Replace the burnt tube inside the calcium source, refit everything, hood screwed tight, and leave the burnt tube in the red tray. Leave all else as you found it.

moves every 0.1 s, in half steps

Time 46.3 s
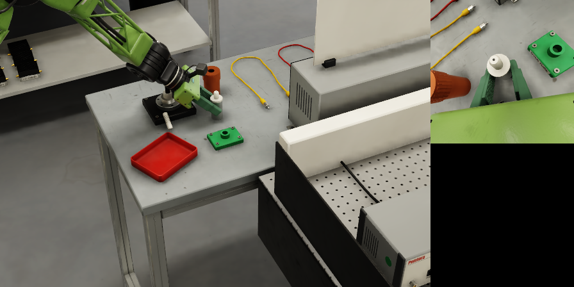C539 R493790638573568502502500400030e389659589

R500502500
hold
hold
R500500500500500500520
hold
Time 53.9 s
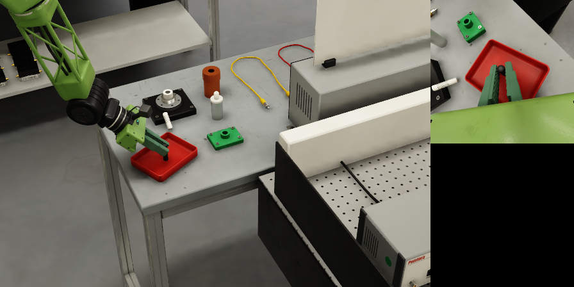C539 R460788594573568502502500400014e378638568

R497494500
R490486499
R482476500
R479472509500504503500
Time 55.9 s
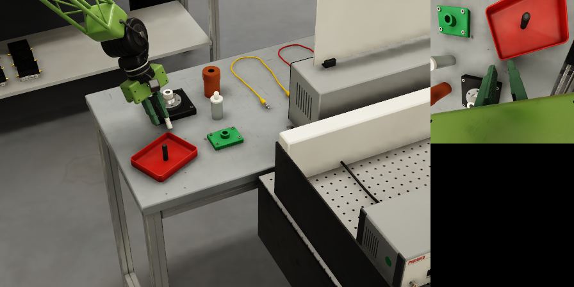C539 R454783616529594483429509430023e374639576

R498504530513532519500
R498506533513530519500
R500504534511530518500
R502504538510526513500
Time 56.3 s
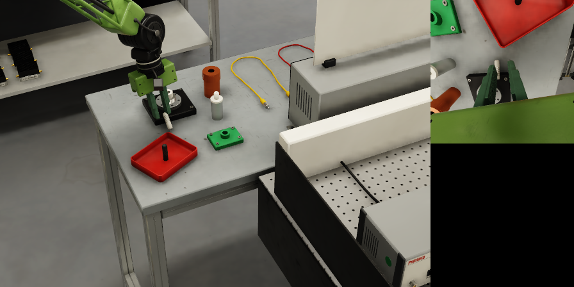C539 R454784623513598486414504449023e379644578

R503504539508522512500
R506504534506514508500
R505502525503508505500
R503502515
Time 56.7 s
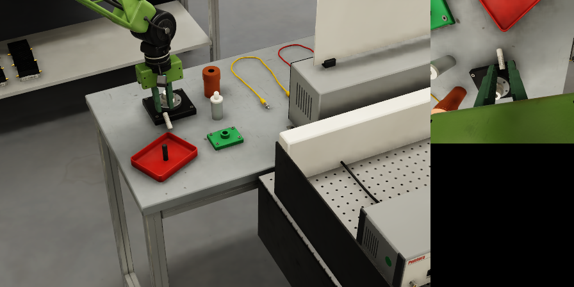C539 R455784630505599490408500460023e382648581

hold
hold
R500500500
hold
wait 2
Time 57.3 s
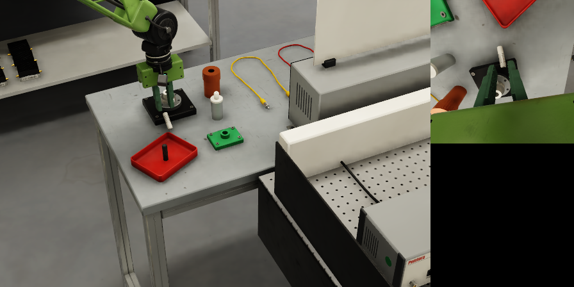C539 R455785631504599490408500460023e383648582

R501512498
R501526498
R501532498
R501528498
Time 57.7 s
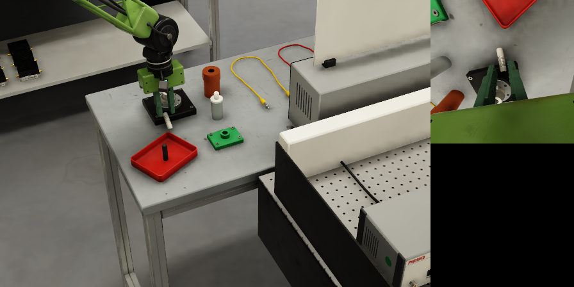C539 R455790631504599490408500460023e384650583

R503520497
R501516498
R498510499
R500506500500500500486
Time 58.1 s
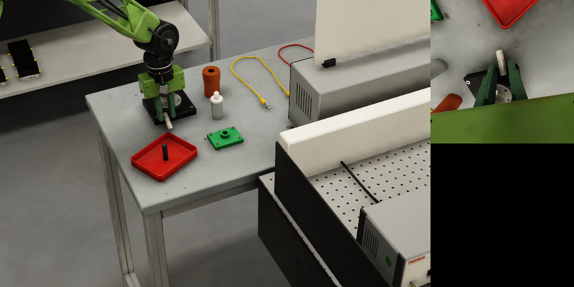C539 R456793631504599490408500460023e386652584

R501504498
hold
hold
hold
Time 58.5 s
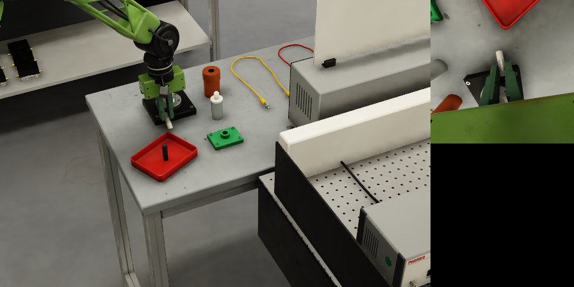C539 R456793630504599490408500460012e386652584

R500502500500500500496
hold
hold
R500484500
R499468502503500500500
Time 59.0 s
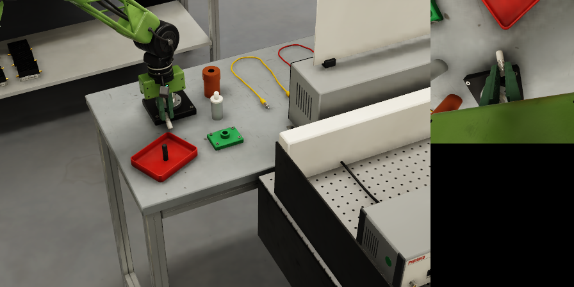C539 R456792630504599490408500460012e386652583

R498464506507504501500
R499470510513508500500
R500476516520512501500
R499474517527516502500
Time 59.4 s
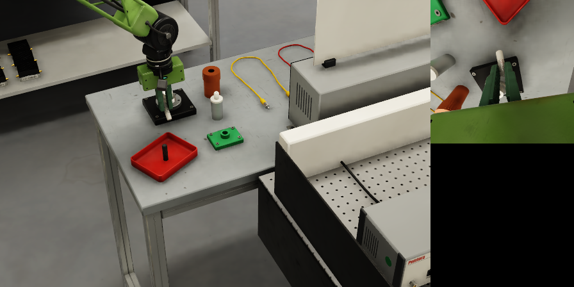C539 R456786632504600496407502464012e383647579

R500480518531518503500
R499480520531520503500
R499478520531520503500
R502480520531518503500
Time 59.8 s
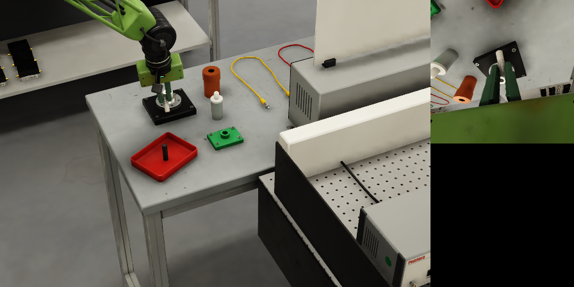C539 R455781636503598517403507478012e382643573

R502480520533518502500
R500480521534520503500
R502478520533520504500
R502480520531518503500
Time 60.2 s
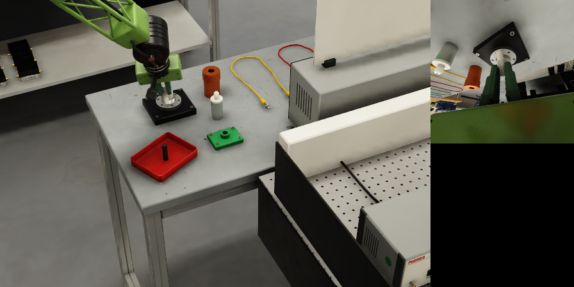C539 R456777641506591542400508496012e382640568

R500478521530518502500
R502478520530518502500
R504480520531518503500
R504480520531518503500
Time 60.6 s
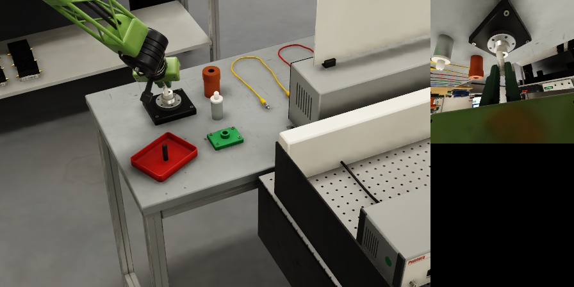C539 R456772645511579560401506511012e381638565

R503480524529518503500
R502484525527516502500
R502498523523512501500
R503512515516510500500
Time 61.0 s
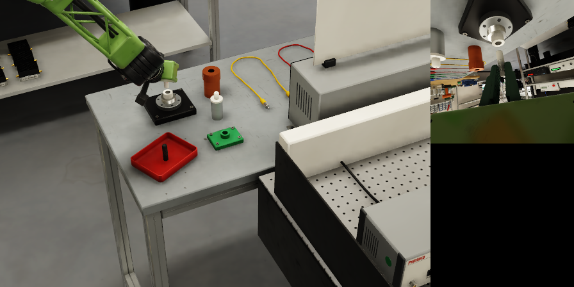C539 R456770650518567572403501523012e382639565

R502518507507506501500
R499518502
R500512500
R500508500
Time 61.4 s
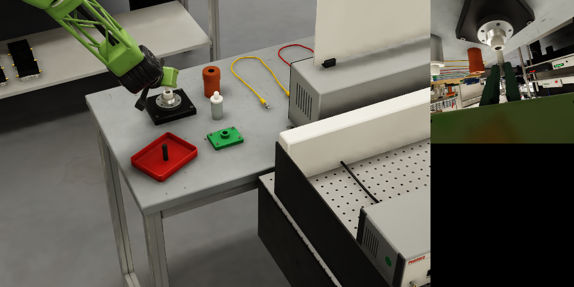C539 R457773651520565574403500525012e384641566

hold
hold
hold
R502500501
R502502501
